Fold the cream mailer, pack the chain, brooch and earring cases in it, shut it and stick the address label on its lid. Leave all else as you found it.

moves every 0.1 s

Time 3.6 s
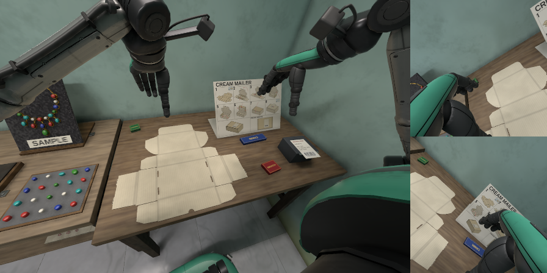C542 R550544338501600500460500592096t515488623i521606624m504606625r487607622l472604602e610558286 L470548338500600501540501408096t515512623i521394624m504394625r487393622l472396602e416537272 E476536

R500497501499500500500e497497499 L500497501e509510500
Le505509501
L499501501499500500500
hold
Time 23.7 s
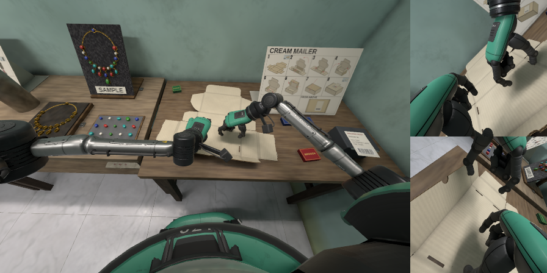C554 R528623338500600500401500512042t515507621i515585620m506544575r490540566l478539559e598580269 L498608329500595531472530409043t515493618i515413621m506456574r490460566l479461560e406556282 E493549

R504463513500509500500t501511489i500494494 L497507503506521512500i500497504e492484501
R509478522498517499500t500513498i501487497m500500498r500501498l501500499 L497507504505521512500t500500502
R513492531497523498500t500501496i501499496m500500499r500500501l501500500 L497507504505521512500t500501501
R514498535497525498500t500504497i501496498m500500499r500500499l500500499 L497507505505521512500t499501500
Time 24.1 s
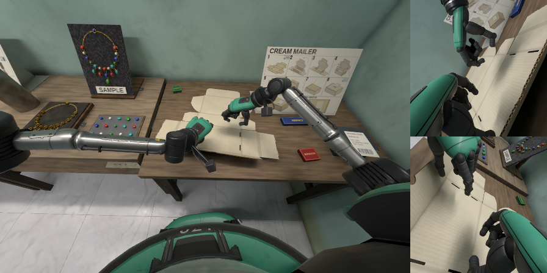C554 R532613348502600498406503534023t516520612i516573611m506544573r490540565l479539559e598577273 L497611332493592540440528425048t516495624i515410625m506456574r490460566l479461560e403550283 E493549

R515499534498525499500t499495497i499506500r500500501l500500501 L497507505505521511500
R514499533498525498500t500497498i500503498m500500501 L497507504506521511500e496484501
R515499534498525498500i500503497 L497507503506521512500
R515500534498526498500 L496507504505521512500
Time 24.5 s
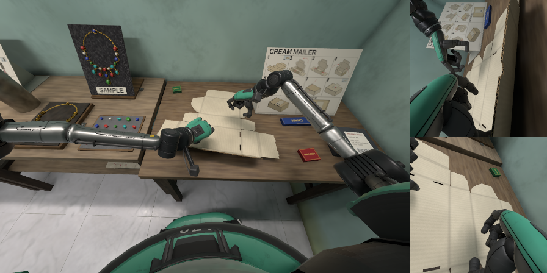C554 R539613364503600492428507569029t516517607i516578608m506544574r490540566l479539560e594576278 L495615334491586551413519454048t515496624i515410625m506456574r490460566l479461560e402544283 E493549

R515500534498526498500 L496508504505521512500
R514499534498525498500 L496507505505521511500
R514499534498525497500 L497510504505520511500
R514500534498526497500 L497518503504517509500
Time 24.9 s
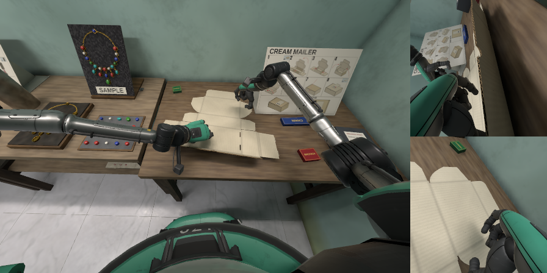C554 R545612378502599487459513590029t516516607i516578607m506544574r490540566l479539560e588574285 L494619337494580560402505483048t515496624i515410625m506456574r490460566l479461560e403537285 E493549

R515500534499526498500 L498524502503512507500
R515500533499525498500 L498525501e506510503
R515500533498525497500 L500522500500502501500
R514503533498525497500 L500518500
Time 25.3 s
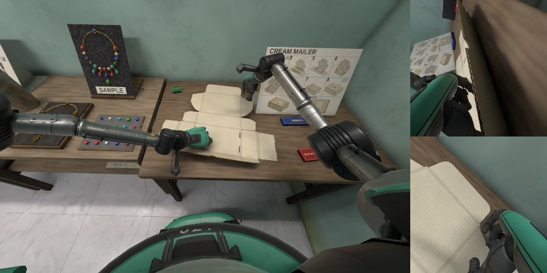C554 R551612391499599484491516598029t516516607i516578607m506544574r490540566l479539560e579569294 L494627337495578562400501491049t513497624i514410625m506456574r490460566l479461560e406540286 E493549

R512509529498522498500 L499516499
R507522519499514498500 L498515500t505498501i503500501
R504528510 L498515501t507498501
R502520504 Lt509498501i505500501
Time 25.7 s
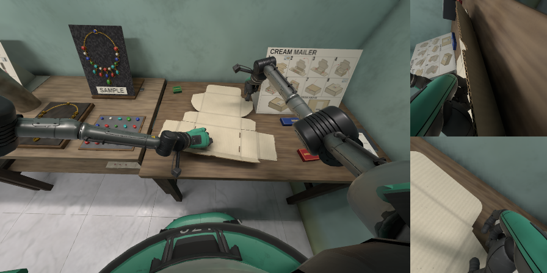C554 R554620399498598482513518598029t516516607i516578607m506544574r490540566l479539560e569564301 L494628338496577563400502491050t509498623i512411625m506456574r490460566l479461560e406543287 E493549

Lt510497501
Lt512497501i506499501
Lt513496501
Lt514496501i507499501
Lt515495501i508499501
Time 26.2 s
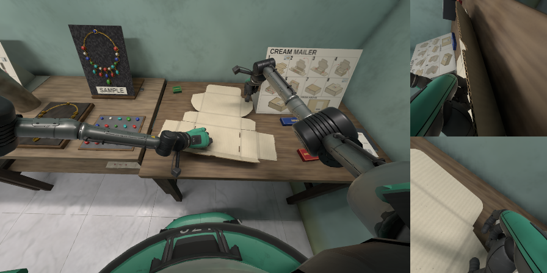C554 R554620399498599483513517598029t516516607i516578607m506544574r490540566l479539560e569565301 L494628338496577563400502491050t509498623i512411625m506456574r490460566l479461560e406543287 E493549

R501503504 Lt516495501
Lt516495501i508499501
Lt517494501i509498501
Lt517494501
Lt517493501
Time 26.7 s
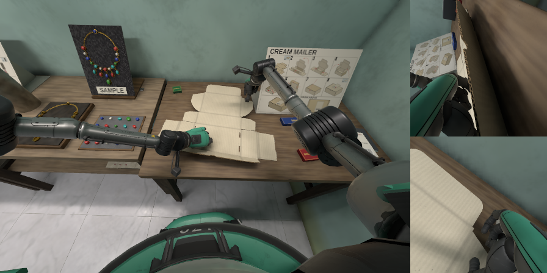C554 R554620400498599483512517598029t516516607i516578607m506544574r490540566l479539560e569564301 L494627338496577564400501491050t512498624i514410625m506456574r490460566l479461560e406542287 E493549

Lt518493500
R502512502499500497500 L498515499t518493500
R503526501498500492500 L498512499t519493500i508499501
R501528496497499490500 L499511499
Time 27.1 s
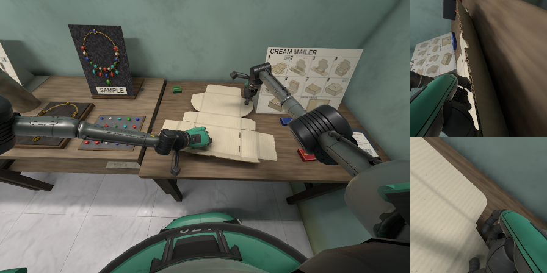C554 R555627399505598481514518597029t516516607i516578607m506544574r490540566l479539560e566564302 L494627338495577563400501491049t514497624i516409625m506456574r490460566l479461560e406542287 E493549

R498519489495497490500 Lt518493500
R497500485494496494500
R497479486494496500500 Li505500501
R499464488495497504500
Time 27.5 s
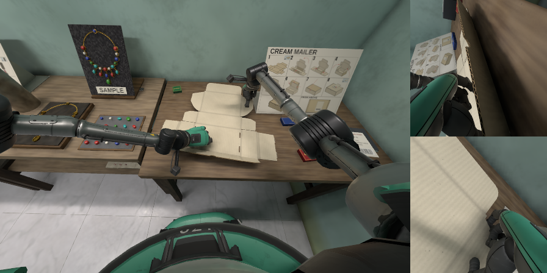C554 R555623393512596474510524596030t516517607i516579608m506544575r490540566l479539560e568566300 L494627338496577563400501492049t515497624i517409625m506456574r490460566l479461560e406541287 E493549

R499459489495497506500 Lt516493500i504500501
R499459486495497509500i500498500 Li504500500
R499460483496497512500 Lt515492500i503500500
R499463478497495515500i500496499e527502489
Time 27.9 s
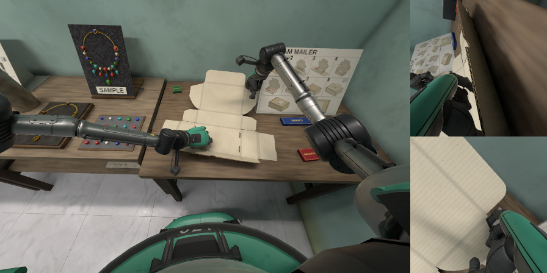C554 R553606385500595470501530595031t516517607i516581609m506543574r490540566l479539560e576566298 L494627338495577563400501492049t515497624i516409625m506456574r490460566l479461560e406541287 E493549

R500465474498492517500 Lt515492500
R501470471499486516500i500494498 Lt514492500i503501500
R501475469500480512500
R501481470501476508500i501493497
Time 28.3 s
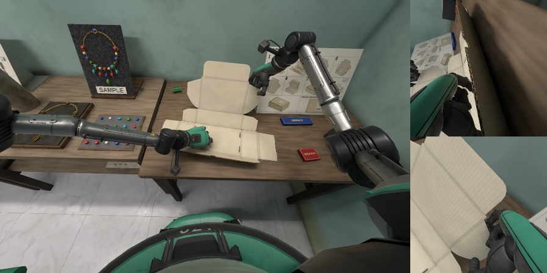C554 R553594374488594469478528593030t516517607i515580608m506543573r490540566l479539560e588568291 L494627338495577563400501492049t514497624i516409625m506456574r490460566l479461560e406541287 E493549

R502487473501474506500 Lt514492500i503501501
R502491476500474506500i501494498 Li502502501
R502494479500474505500m499501502 Lt513492500
R502496481500474504500
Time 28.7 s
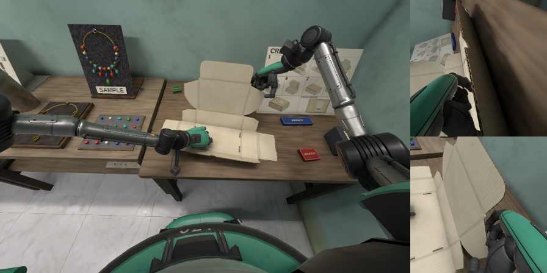C554 R554588363493594467443523578028t516517607i516575606m506544574r490540566l479539560e593569287 L494627338495577563400501492049t513497624i515409625m506456574r490460566l479461560e406541287 E493549

R501497482501474504500m500500501
R499498482501475504500i500499500m501500499 Lt514491501
R498500483502475503500i500500501 Li503502501
R496506483503474503500 Lt513491501
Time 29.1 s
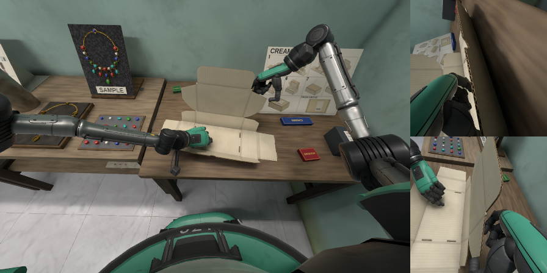C554 R554587354502595469414517548028t516517607i516575607m507544574r490540566l479539560e594569286 L494627338495577563400500492049t513497624i515409625m506456574r490460566l479461560e406541287 E493549

R494514484503474504500i499501501e505500495 Li503503501
R491527486503476504500e505502493
R488540490504478504500i499502501e500509492
R488548493505482503500 Lt513491500
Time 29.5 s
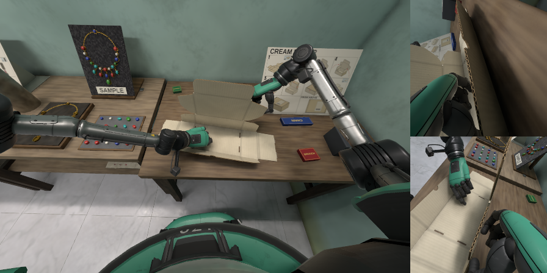C554 R549600348506597477402510516029t516516607i516576607m507544574r490540566l479539560e595571283 L494627338495577563400501492049t513497624i515410625m506456574r490460566l479461560e406541287 E493549

R490550495507488503500i499502501
R493543491509494501500
R495533483511497500500i500502500 Lt513490500i504503501
R497520484509499500500
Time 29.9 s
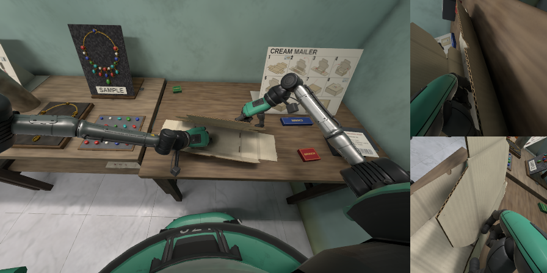C554 R547615344506599489401507508029t516516607i516577608m507544574r490540566l479539560e597578274 L494627338496578563400501492049t513497624i515409625m506456574r490460566l479461560e406541287 E493549

R499509492
Ri499502500 Li504504501
hold
Lt512490500
hold
Li504504500
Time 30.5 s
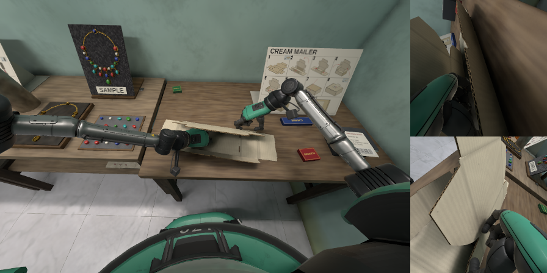C554 R546617342506600492401506508030t516516607i516578607m507544574r490540566l479539560e598578271 L494627338496577563400501492049t513497624i515409625m506456574r490460566l479461560e406541287 E493549

R503490505501502503500i500501501 Lt512490501
R507472512502506508500
R512459517502507509500 Li504505501
R515455519502505506500i500499500 Lt512489501
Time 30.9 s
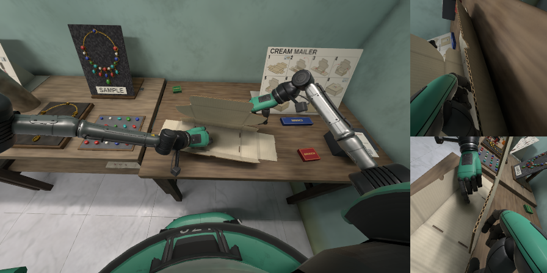C554 R548609345498600494401499514030t516516607i516579608m507544574r490540566l479539560e600577271 L494627338495578563400500492049t513497624i515409624m506456574r490460566l479461560e406541287 E493549

R517455519501502503500
R518455519 Li504505501
R520455513i500499500 Lt512489500
R521456505
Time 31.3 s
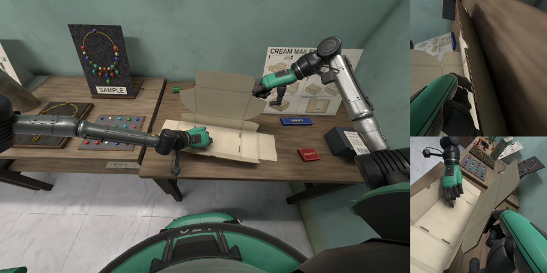C554 R556587352494600496402494517030t516516607i516578608m507544574r490540566l479539560e601569279 L494627338495578563400500491049t513497624i515409625m506456574r490460566l479461560e406541287 E493549

R515470487 Li504506501
R503491467
R495506454 Lt511489500
R492510451
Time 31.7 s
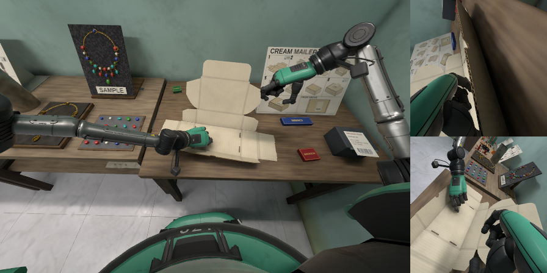C554 R559580340494600496402495517030t516516607i516578608m507544574r490540566l479539560e608568270 L494627338495578563400501492049t513497624i515409625m506456574r490460566l479461560e406541287 E493549

R494508463
R497505483
Li505507502
hold
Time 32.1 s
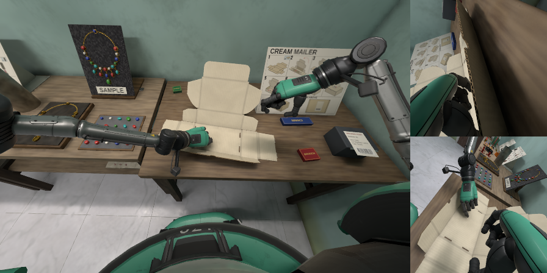C554 R558582330494600496402495517030t516516607i516578608m507544574r490540566l479539560e611570262 L494627338495577563400501492049t513496624i515409625m506456574r490460566l479461560e406541287 E493549

Lt511489500
L499511499498499500500i505507501e498512497
Le494523491
L500511499t511489501e492530487
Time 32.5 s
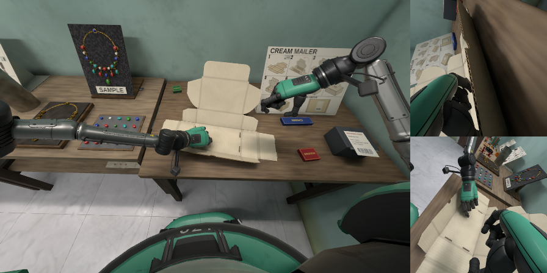C554 R557582330494600496402495517030t516516607i516578608m507544574r490540566l479539560e611570261 L494627338496577563400501492047t513496624i515410626m506456574r490460566l479461560e404544285 E493549

Le492532484
Li504506500e493533483
L499511500e495533482
Le497534481
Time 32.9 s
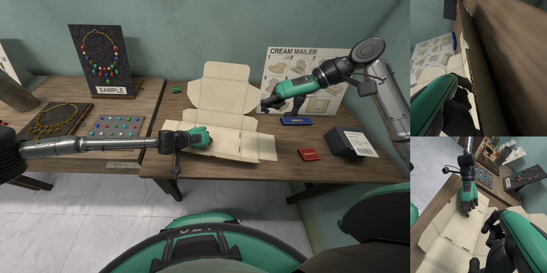C554 R557582330494600496402495517030t516516607i516578608m507544574r490540566l479539560e611570261 L494627338495578563400501491047t513496624i516411625m506456574r490460566l479461560e400556278 E493549

Le498533479
Lt510489500i503504501e500533478
L499510500499499499500e503533477
Le505533476
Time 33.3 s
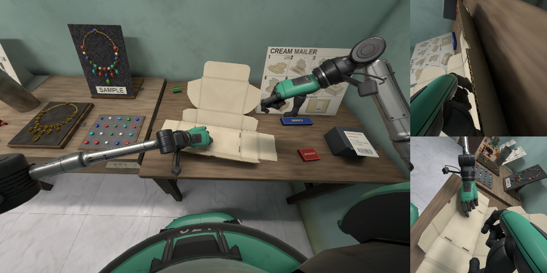C554 R558582330494600496402495517030t516516607i516578608m507544574r490540566l479539560e611570261 L494627338495578562400501491046t515495624i516412625m506456574r490460566l479461560e400569270 E493549

Lt508491500e507528479
Li503503500
Lt507491500
Lt507492500
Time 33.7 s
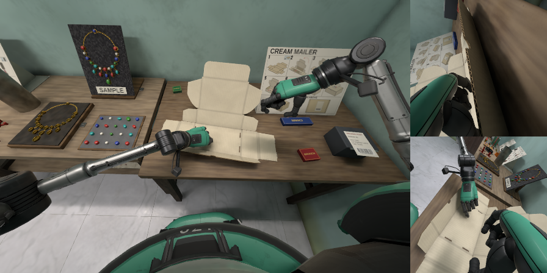C554 R557582330494600496402495517030t516516607i516578608m507544574r490540566l479539560e611570261 L494627338495578563400501491046t515495624i516411625m506456574r490460566l479461560e401576265 E493549

Li502502500
Rt500499500
R502506505498508501500t499493508i499506508 L499504500497500500500t506492500i502502501
R504513510496518502500t499490514i499511517 L501495502496500500500t506493500i502502501
R505518512495524503500t501491514i500507514 L503492504490500499500
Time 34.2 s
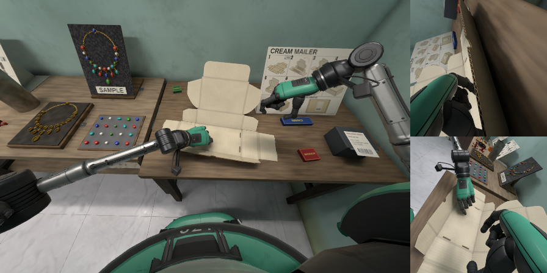C554 R558585332492599494405494529040t516510616i515586619m507544574r490540566l479539560e611571259 L494627338495579561400501491044t518493624i517412625m506456574r490460566l479461560e402575265 E493549

R505518512496525503500t501494508i501503506 L505493505482500498500t503496500i500501500
R505517511496525503500i500501501 L504495506478501498500t500499500i498498500
R505517511495525503500t500499501 L503497505476501498500t498501500e514488521
R505518511495525503500t499499500 L503497506476500498500t497502500i498498499
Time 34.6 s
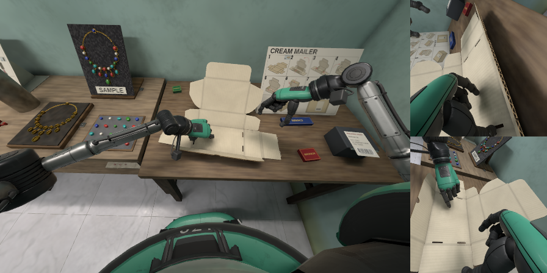C554 R560592337484598491422493563048t517504624i515589625m507544574r490540566l479539560e611574253 L496625339497594535400501491041t520490624i516411626m506456574r490460566l479461560e405568274 E493549

R505519511496525502500 L504498506476500498500t497503500
R505518511496526502500t499500500 L504500505479500498500t497502500
R505518511495526503500 L504504503482500498500t498502500
R505518511495525503500 L502508502489500499500t498501499
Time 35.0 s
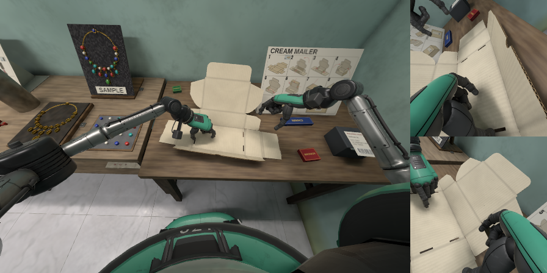C554 R562600341477597491452497587048t515504624i515590625m507544574r490540566l479539560e609578248 L497626339500600504400501491045t516493624i515410625m506456574r490460566l479461560e414568280 E493549

R505518511496525502500 L501513501t499503500
R505518510496525502500 L499512500499500500500
R504518511495525503500 Lt498501501
R504519512495525503500
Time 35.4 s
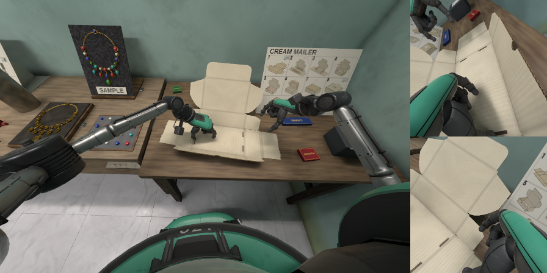C554 R564608347470595494487502599048t515504624i515590625m507544574r490540566l479539560e605582247 L498627341500600500400500491047t516496624i515410625m506456574r490460566l479461560e417568283 E493549

R504519513495525502500 Lt499501500
R504519512495525502500 L497512499
R504518511495525502500 Lt498502500
R503513508497518502500
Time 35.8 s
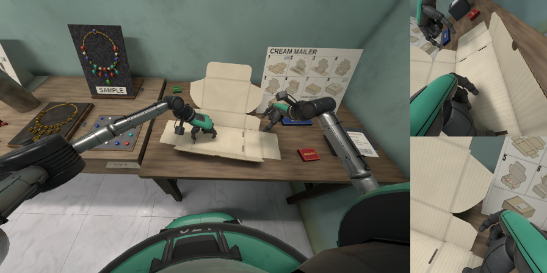C554 R566615351465594499524510597048t515504624i515590625m507544574r490540566l479539560e600587248 L498627340500600500400500491048t516496624i515410624m506456574r490460566l479461560e417568282 E493549

R501506504499508501500 Li500500501
R500501502
Lt497502500
Li500499500
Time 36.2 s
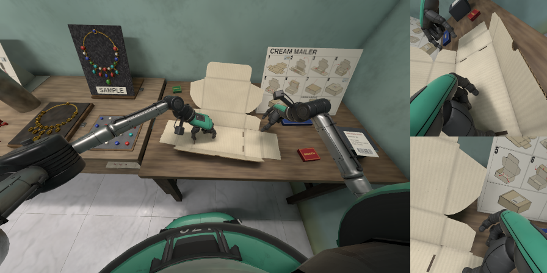C554 R566617352464593501530511595048t515504624i515590625m507544574r490540566l479539560e598588248 L498627340500600500400500491048t516496624i515411625m506456574r490460566l479461560e417568282 E493549

hold
Li501498500
R499499500
hold
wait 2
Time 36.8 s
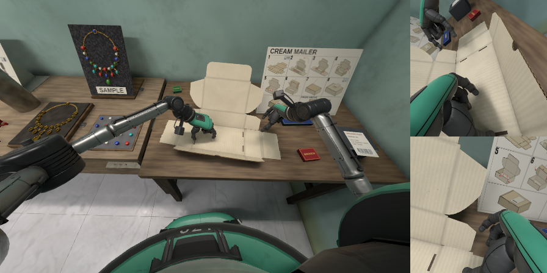C554 R566616352464593501530510595048t515504624i515590625m507544574r490540566l479539560e598588248 L498627340500600500400500491048t516496624i515411625m506456574r490460566l479461560e417568282 E493549

R501512506499500499500
R501521509499499499500 Lt496503500
R491514506
R481501499501499500500 Li500498499
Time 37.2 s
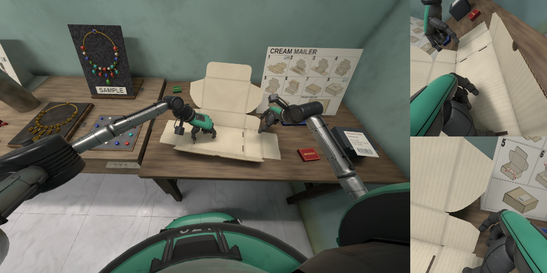C554 R563621354465594500529511595048t515504624i515590625m507544574r490540566l479539560e597589249 L498627340500600500400500491048t516496624i515411625m506456574r490460566l479461560e417568282 E493549

R484491487503495502500
R494488477506489505500
R498489472508483508500 Li500501500
R496493473508480510500
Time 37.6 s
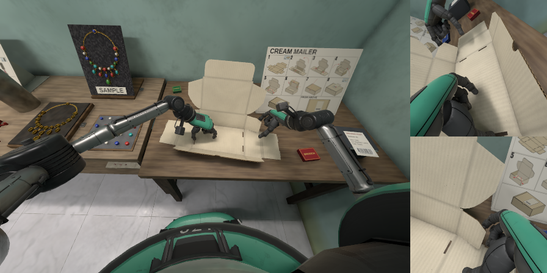C554 R560617345459591502515505599049t515504624i514591624m507544574r490540566l479539560e600588240 L498627340499600500400499491049t515497624i515409624m506456574r490460566l479461560e417568282 E493549

R492495480508480511500i501499501e507494477 Lt496502500
R488497487507481512500i501498501e501498488
R481498494504486513500 Li500502501
R474500501502491513500
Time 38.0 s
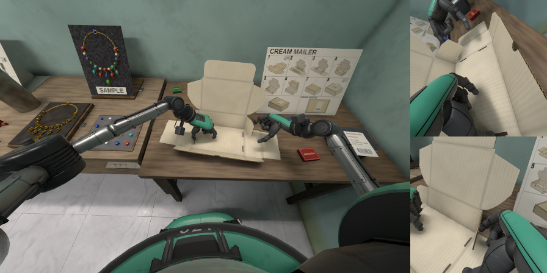C554 R553615338442581497487494599048t515504624i515589625m507544574r490540566l479539560e601587233 L498627340500600500400500491049t515497624i515410625m506456574r490460566l479461560e417568283 E493549

R470503508501496506500
R470505513500499498500
R473508517500500493500
R478512520501501491500 Lt497501500
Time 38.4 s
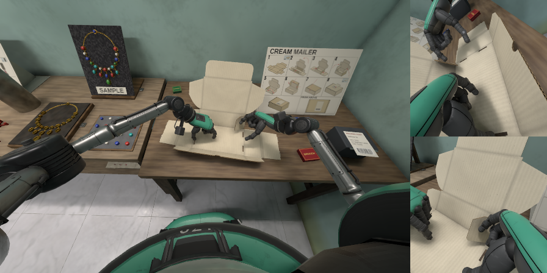C554 R542618344444583497485494599048t515504624i515589625m507544574r490540566l479539560e597590240 L498627340500600500400500491049t515497624i515410625m506456574r490460566l479461560e417568282 E493549

R484513521501501492500
R489513519501500495500i501501499
R495508512501500497500
R499501503i500502499
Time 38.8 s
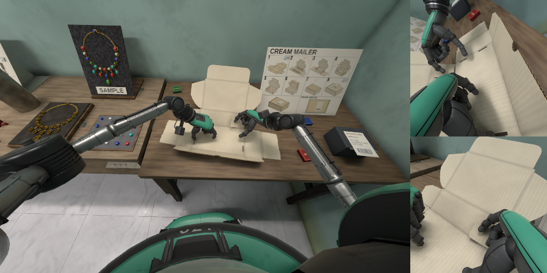C554 R538622349450587498485493599047t515504624i516588625m507544574r490540566l479539560e594592247 L499627340500600500400500491049t515497624i515410625m506456574r490460566l479461560e417568282 E493549

R504488493499500502500
R508475486499500505500i499502500 Li501502500
R511466485499500506500i499502500
R512463484500499505500
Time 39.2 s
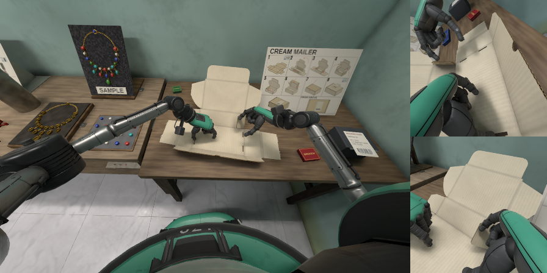C554 R542610344444583498485493599049t515504624i515591624m507544574r490540566l479539560e598589243 L498627340500600500400500491049t515497624i515410625m506456574r490460566l479461560e417568282 E493549

R511468479504494501500i500500501
R509478473510490497500 Li500502500
R506490469514487493500i500499500e506494466
R504501467517485490500
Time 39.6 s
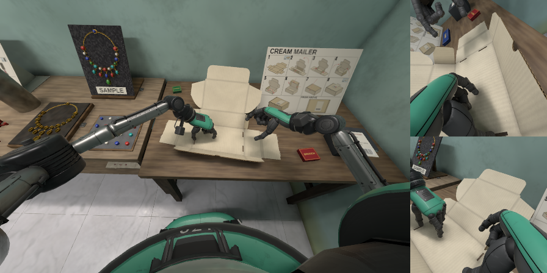C554 R546602332450586504470479593048t515504624i515590625m507544574r490540566l479539560e603585232 L498627340500600500400500491049t515497624i515410625m506456574r490460566l479461560e417568282 E493549

R503506467518484489500
R503507467518485489500 Lt496500500
R503507467518485489500
R503509467517485489500
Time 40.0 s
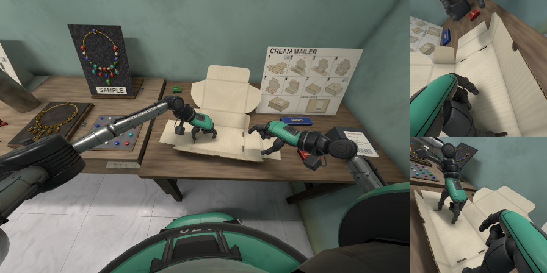C554 R547605319461590517449463578048t515504624i515590625m507544574r490540566l479539560e602581214 L498627340500600500400500491049t515497624i515410625m506456574r490460566l479461560e417568282 E493549

R501516470516486490500 Lt496500499
R498524476514488492500
R493532487508492495500
R490534499 Lt497500500i500503500
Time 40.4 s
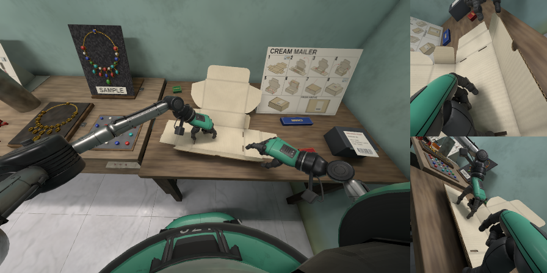C554 R546616309467590529433456560048t515504624i515590625m507544574r490540566l479539560e597578202 L498627340500600500400500491049t515496623i515409625m506456574r490460566l479461560e417568282 E493549

R496518512
R504498520
R505486525
R501483528 Lt497500501
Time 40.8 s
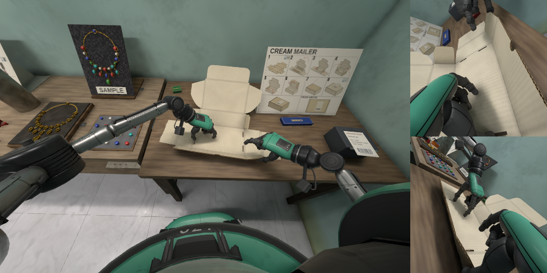C554 R547615317467590528432457559048t516504624i515590625m507544574r490540566l479539560e599581209 L498627340500600500400500491049t515497623i515410625m506456574r490460566l479461560e417568282 E493549

R493482529 Li500503501
R487484527
R479487522
R472491516t498501500
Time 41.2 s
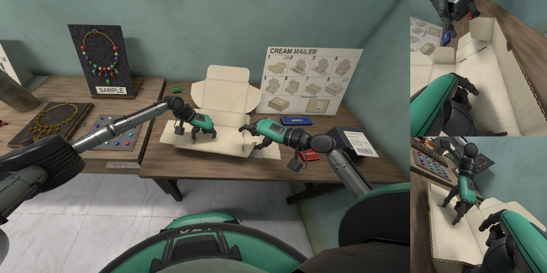C554 R540609327468590528432457560050t515502624i515590625m507544574r490540566l479539560e602584222 L498627340500600500400500491048t515497624i515411625m506456574r490460566l479461560e417568282 E493549

R468499510497503497500t499502501e491513521
R467507505493506493500e485516520 Li501502500
R469514500491507491500t500503501e480518517
R472518497491508491500
